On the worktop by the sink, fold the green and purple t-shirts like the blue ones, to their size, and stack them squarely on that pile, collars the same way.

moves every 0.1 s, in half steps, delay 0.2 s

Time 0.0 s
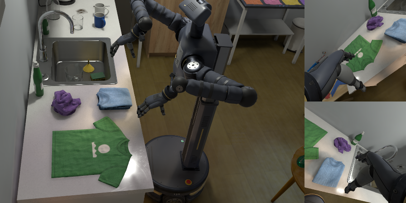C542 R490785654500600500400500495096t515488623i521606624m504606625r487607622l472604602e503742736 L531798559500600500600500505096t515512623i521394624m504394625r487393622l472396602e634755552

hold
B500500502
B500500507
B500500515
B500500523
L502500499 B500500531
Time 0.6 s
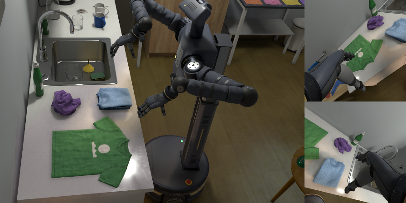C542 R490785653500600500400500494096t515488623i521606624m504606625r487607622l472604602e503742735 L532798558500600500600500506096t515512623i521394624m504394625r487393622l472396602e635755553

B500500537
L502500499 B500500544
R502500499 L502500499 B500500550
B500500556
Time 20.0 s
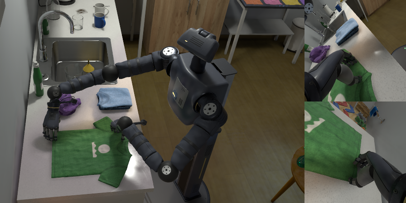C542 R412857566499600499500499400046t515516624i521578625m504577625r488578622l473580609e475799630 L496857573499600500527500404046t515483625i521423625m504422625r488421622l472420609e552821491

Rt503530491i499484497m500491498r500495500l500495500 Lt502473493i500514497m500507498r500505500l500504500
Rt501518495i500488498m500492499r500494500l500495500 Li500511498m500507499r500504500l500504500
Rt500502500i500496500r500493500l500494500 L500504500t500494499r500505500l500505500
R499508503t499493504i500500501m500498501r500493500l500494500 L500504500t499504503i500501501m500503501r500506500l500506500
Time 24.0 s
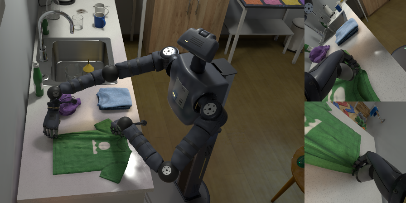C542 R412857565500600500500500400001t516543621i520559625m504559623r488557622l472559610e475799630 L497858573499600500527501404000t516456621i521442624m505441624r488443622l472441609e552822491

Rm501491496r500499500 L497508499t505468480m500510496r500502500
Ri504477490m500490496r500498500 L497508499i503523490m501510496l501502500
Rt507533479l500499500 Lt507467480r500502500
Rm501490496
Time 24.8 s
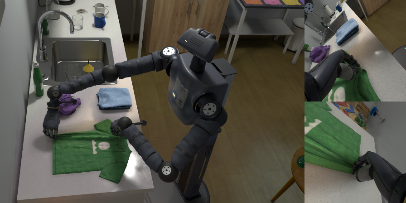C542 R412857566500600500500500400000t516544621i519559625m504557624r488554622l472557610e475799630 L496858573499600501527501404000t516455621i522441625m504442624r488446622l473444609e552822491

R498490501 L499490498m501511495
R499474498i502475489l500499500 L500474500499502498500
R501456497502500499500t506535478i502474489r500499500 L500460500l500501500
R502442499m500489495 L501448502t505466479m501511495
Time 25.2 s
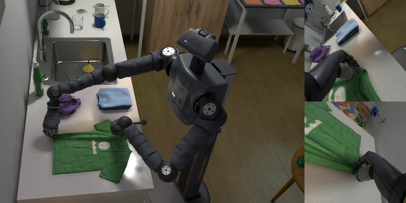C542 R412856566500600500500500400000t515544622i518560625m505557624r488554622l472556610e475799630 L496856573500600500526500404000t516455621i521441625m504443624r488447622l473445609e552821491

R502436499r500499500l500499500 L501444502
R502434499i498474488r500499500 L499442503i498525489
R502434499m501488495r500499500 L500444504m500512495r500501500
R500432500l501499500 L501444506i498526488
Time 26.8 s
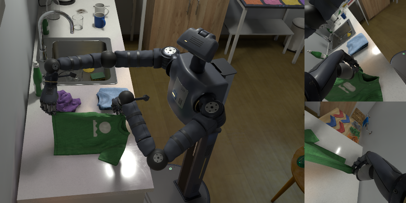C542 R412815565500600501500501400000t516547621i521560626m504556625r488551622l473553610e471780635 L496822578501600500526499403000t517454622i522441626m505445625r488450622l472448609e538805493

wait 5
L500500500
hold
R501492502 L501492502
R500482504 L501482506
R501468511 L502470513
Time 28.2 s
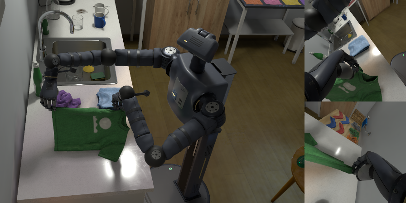C542 R412808568500600501501501400000t516547621i521560626m504556625r488551622l473553610e470778636 L496815581501600500526499403000t517454622i522441626m505445625r488450622l472448609e535801495

R500442531 L499444534
R498446532 L498448537501498502500
R497448535 L499450538
R498450537 L499452538
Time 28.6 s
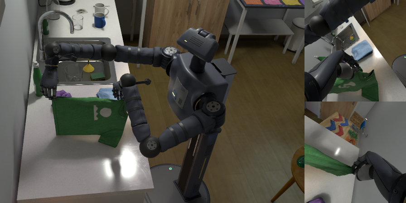C542 R412795574500600500501500400000t516547621i521560626m504556625r488551622l473553610e470773639 L496802588500600499526499403000t517454622i522441626m505445625r488450622l472448609e529793501

R498452537 L498454541
R497456539 L497458544
R497460544 L496460546e483454533
R495462549 L495462549e485432525
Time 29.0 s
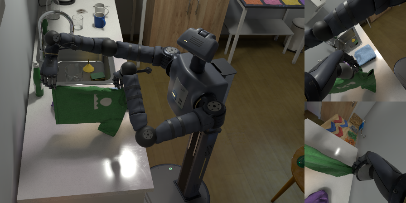C542 R412785582500600500501500400000t516547621i521560626m504556625r488551622l473553610e471767642 L495792597499600499526500404000t517454622i522441626m505445625r488450622l472448609e524786508

R496464551 L496464551e490422525
R495468549 L497468548e494430525
R496474542 L497474544e498440523
R496484533 L497484535e500454522
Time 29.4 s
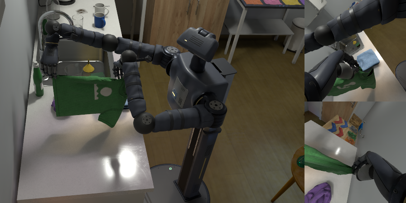C542 R410777592500600500500500400000t516547621i521560626m504556625r488551622l473553610e471762646 L494784607499600499527499404000t517454622i522441626m505445625r488450622l472448609e520772515

R496486524 L496486524e500466518
R497492512 L497492512e500484509
Le501492502
R502500499 L502500499
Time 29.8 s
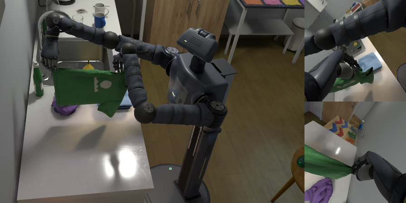C542 R409773599500600500501500400000t516547621i521560626m504556625r488551622l473553610e472759647 L493781614499600499526500404000t517454622i522441626m505445625r488450622l472448609e520762520

hold
hold
hold
hold
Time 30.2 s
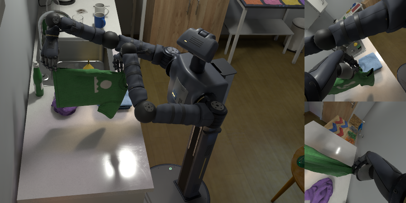C542 R410773599500600500501500400000t516547621i521560626m504556625r488551622l473553610e472759648 L493781614499600500527500404000t517454622i522441626m505445625r488450622l472448609e520761520

hold
hold
hold
hold
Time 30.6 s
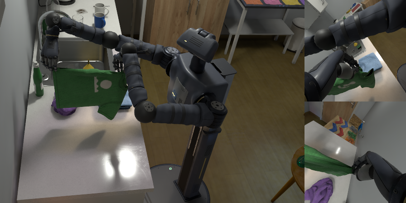C542 R410773599500600500501500400000t516547621i521560626m504556625r488551622l473553610e472759648 L493781614499600500527500404000t517454622i522441626m505445625r488450622l472448609e520761520

hold
hold
hold
hold
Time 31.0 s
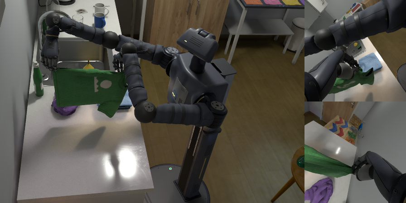C542 R410773599500600500501500400000t516547621i521560626m504556625r488551622l473553610e472759648 L493781614499600500527500404000t517454622i522441626m505445625r488450622l472448609e520761520

hold
hold
hold
hold
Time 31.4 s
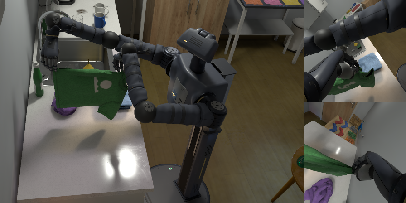C542 R410773599500600500501500400000t516547621i521560626m504556625r488551622l473553610e472759648 L493781614499600500527500404000t517454622i522441626m505445625r488450622l472448609e520761520

hold
hold
hold
hold
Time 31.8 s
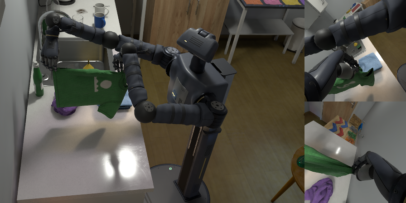C542 R410773599500600500501500400000t516547621i521560626m504556625r488551622l473553610e472759648 L493781614499600500527500404000t517454622i522441626m505445625r488450622l472448609e520761520

hold
hold
hold
hold
hold
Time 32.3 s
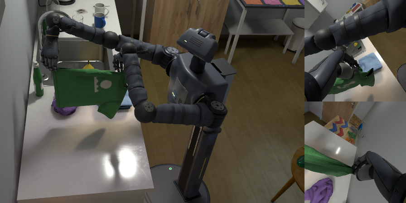C542 R410773599500600500501500400000t516547621i521560626m504556625r488551622l473553610e472759648 L493781614499600500527500404000t517454622i522441626m505445625r488450622l472448609e520761520

R501494502 L501494502
R501488502 L501486502e503482501
R504480503500502500500 L502480504e505470502
R504476505500504500500 L504476505501500497500e506468504
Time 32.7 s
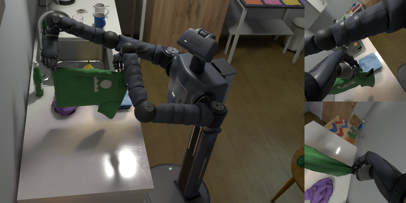C542 R410773600500600500501500400000t516547621i521560626m504556625r488551622l473553610e472758648 L493780615499600500527500404000t517454622i522441626m505445625r488450622l472448609e520761520

R504474505 L504472505e506472504
R504476503500502500500 L502472504e507470505
R504480503500502500500 L502478504e508472503
R501486502500502500500 L502484504e507476501
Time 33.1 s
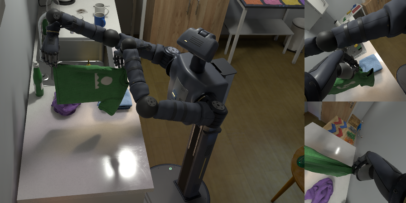C542 R410768600500600500499500400000t516547621i521560626m504556625r488551622l473553610e473755647 L494775615500600500526500404000t517454622i522441626m505445625r488450622l472448609e521754521

R501492502
hold
hold
hold
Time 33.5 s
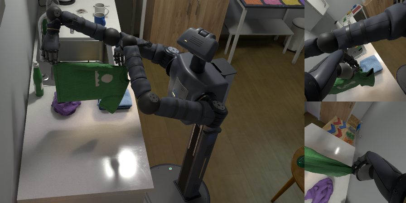C542 R411765601500600500498500400000t516547621i521560626m504556625r488551622l473553610e473753646 L494772616500600500527500404000t517454622i522441626m505445625r488450622l472448609e523750522

L502498499
L502498499
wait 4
R499502512 L501502511e500494509
R498506523 L498506523e502486517
R498510532500502500500 L499512534e502478523
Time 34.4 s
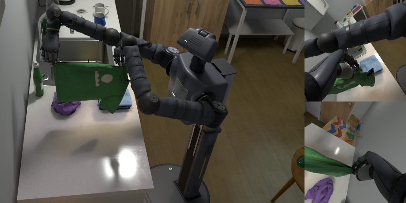C542 R410765601500600500498500400000t516547621i521560626m504556625r488551622l473553610e473753647 L494772616500600500527500404000t517454622i522441626m505445625r488450622l472448609e523750521

R498516537 L499518538e503476525
R499522534 L498524532e505478520
R500530522e501524538 L502530521501502502500e505482511
R504536500 L504536500e507484492
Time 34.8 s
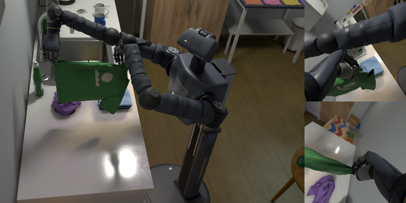C542 R410768607500600500497500400000t516547621i521560626m504556625r488551622l473553610e473756652 L493774622500600500526500404000t517454622i522441626m505445625r488450622l472448609e523746526

R507540483 L506542481500500500500e511486477
R510538471 L509538469e514486469
R510530466 L510530466e510496466
R508526463 L509526464e507506463
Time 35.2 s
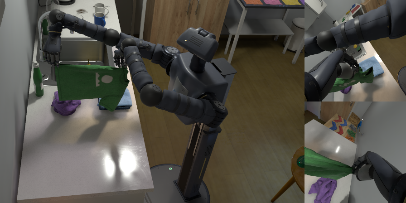C542 R411775609500600500497500400000t516547621i521560626m504556625r488551622l473553610e472762658 L494782624500600500526500403000t517454622i522441626m505445625r488450622l472448609e525742525

R510524462 L510526462
R510522457 L511524459e505522455
R511520454 L511520454
R511516450 L511516450
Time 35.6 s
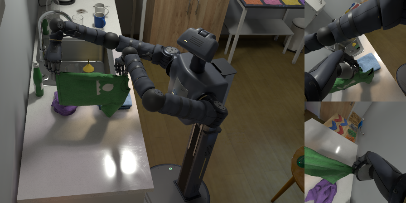C542 R412781602500600500497500400000t516547621i521560626m504556625r488551622l473553610e472767658 L495788617500600500526500403000t517454622i522441626m505445625r488450622l472448609e527743517

R511514450 L511514450
R510508453 L510510453
R508506458 L508506458
R507502468 L507502468
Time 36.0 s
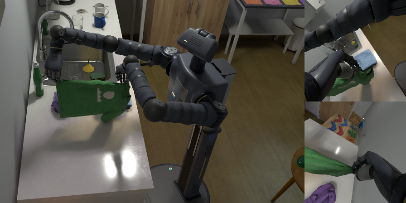C542 R415785590500600500497500400000t516547621i521560626m504556625r488551622l473553610e471769655 L498792606500600500526500403000t517454622i522441626m505445625r488450622l472448609e529747507

R504500476 L506502477
R501500488 L503500488
hold
R501500502
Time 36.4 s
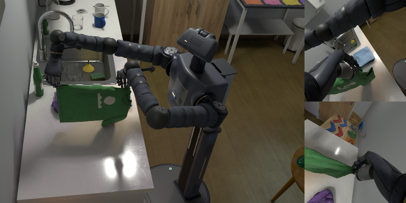C542 R416786584500600500497500400000t516547621i521560626m504556625r488551622l473553610e471770650 L499793599500600500526500403000t517454622i522441626m505445625r488450622l472448609e532749500

hold
hold
hold
hold
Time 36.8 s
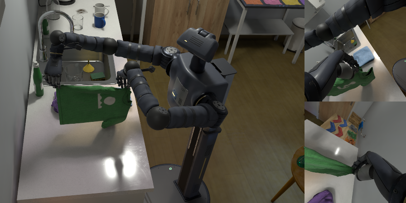C542 R416786583500600500497500400000t516547621i521560626m504556625r488551622l473553610e471770650 L499793598500600500526500403000t517454622i522441626m505445625r488450622l472448609e532749500

hold
hold
hold
hold
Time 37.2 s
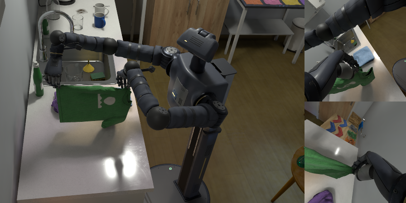C542 R416786583500600500497500400000t516547621i521560626m504556625r488551622l473553610e471770650 L499793598500600500526500403000t517454622i522441626m505445625r488450622l472448609e532749500

hold
hold
hold
hold
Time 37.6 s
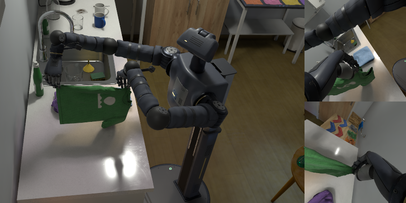C542 R416786583500600500497500400000t516547621i521560626m504556625r488551622l473553610e471770650 L499793598500600500526500403000t517454622i522441626m505445625r488450622l472448609e532749500

hold
hold
hold
hold
hold
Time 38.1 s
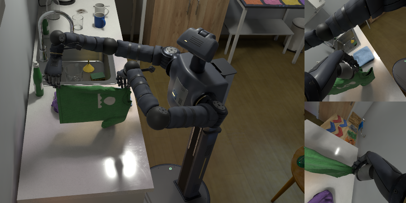C542 R416786583500600500497500400000t516547621i521560626m504556625r488551622l473553610e471770650 L499793598500600500526500403000t517454622i522441626m505445625r488450622l472448609e532749500

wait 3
R502500499 L502500499
R503504492 L504504494
R504508485500502500500 L504508485
R506512475 L506514475e514504478
R507518468501502502500 L508518467
R509524460 L511522459
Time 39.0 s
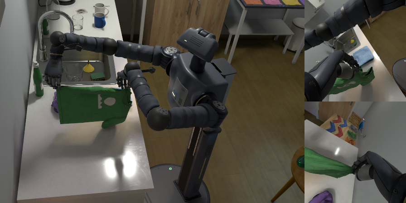C542 R417787581500600500496500400000t516547621i521560626m504556625r488551622l473553610e470770650 L500794596500600500526500403000t517454622i522441626m505445625r488450622l472448609e533750498

R514526455500502500500 L512526456
R513530454498504501500e498512487 L511530454
R511532454498504501500 L511532454e525520461
R510530457500504500500 L512532456e526516463
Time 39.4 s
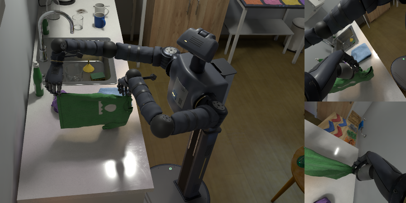C542 R419792573500600500495500400000t516547621i521560626m504556625r488551622l473553610e470773646 L502799588500600500526500403000t517454622i522441626m505445625r488450622l472448609e537753491

R512530456500504500500 L512532456
R510534457500504500500 L512534456
R510536457 L510532457
R510536457500504500500 L509534460502498499500
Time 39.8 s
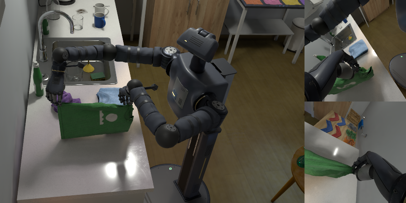C542 R421798565500600500492500400000t516547621i521560626m504556625r488551622l473553610e470775643 L504805580500600500526500403000t517454622i522441626m505445625r488450622l472448609e542757483

R509536460 L510536462503500501500
R510536462498504501500 L512538461503500501500
R510538462498504501500 L512538461503500501500e536528469
R510540462500504500500 L510538462503500501500e537526471
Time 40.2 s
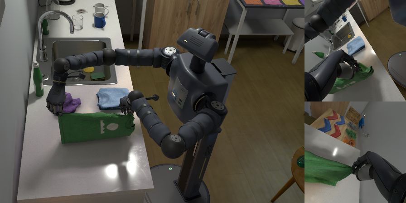C542 R423806554500600500490500401000t516547621i521560626m504556625r488551622l473553610e470779638 L506813570500600501526501404000t517454622i522441626m505445625r488450622l472448609e549764476

R508540463500506500500 L508538461505500502500e537528475
R510540462 L510540462505500502500
R509538460500504500500 L510538462505500502500
R509538460501504502500 L510538462505500502500
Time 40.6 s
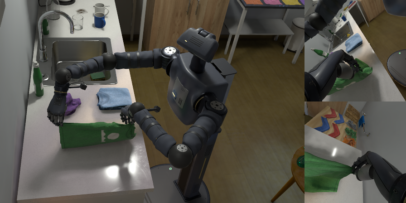C542 R425815546500600500486500401000t515547621i521560626m504556625r488551622l473553610e471783633 L508822561499600504526504404000t517454622i522441626m505445625r488450622l472448609e557770470

R508540463500504500500 L510538462505500502500
R508540463500506500500 L511538463505500502500
R510538462 L509538464505500502500
R510538462498504501500 L508538463507500501500
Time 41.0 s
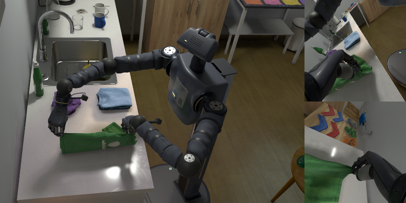C542 R427824538500600500483500401000t515547621i521559626m504556625r488551622l473553610e473786626 L511830553497600508526509404000t517454622i522441626m505445625r488450622l472448609e566777465

R508540463498504501500 L508538463507500501500
R508538463500506500500 L508538463508500503500
R510538462501506502500 L509538464508500503500
R510540462 L509538464510500502500e539518492
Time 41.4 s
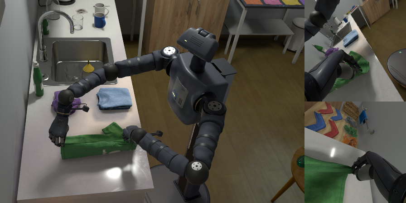C542 R429832529500600500480500402000t515547621i521559626m504556625r488551622l473553610e475790619 L512838545496599513526514404000t517454622i522441626m505445625r488450622l472448609e575783462

R508538463500504500500 L510536466510500502500
R506534466500504500500 L507534470508498503500
R507528472498504501500 L507530474508500503500
R506520479498504501500 L506522479
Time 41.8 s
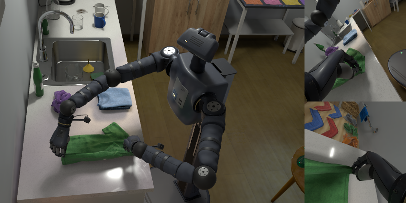C542 R431841521500600500477500403000t515547621i521559626m504556625r488551622l473553610e479792610 L514847538495598520525521406000t517454622i522441626m505445625r488450622l472448609e583788461

R503516488 L505514487503500501500
R503508492 L502506495
hold
hold
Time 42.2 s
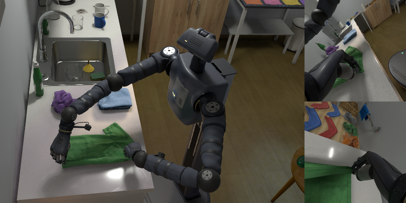C542 R432845516500600500475500403000t515547621i521559626m504556625r488551622l473553610e482794604 L515851533493597524525525407000t517454622i521441626m505445625r488450622l472448609e587791460

hold
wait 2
L499500503502500499500
hold
hold
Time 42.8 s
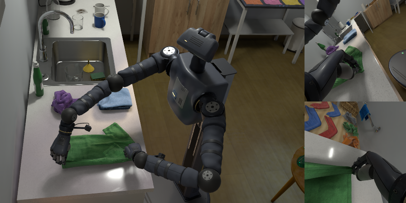C542 R432846516500600500475499403000t515547621i521559626m504556625r488551622l473553610e483794604 L515852533493597524525525407000t517454622i521441626m505445625r488450622l472448609e588791460

hold
R500504500 L501500497501500502500
R500508500500498500500e500494496 L502502495503500501500
R501512502e500494496 L504504494505500502500
R499512503500496500500e500498496 L503506492508500503500
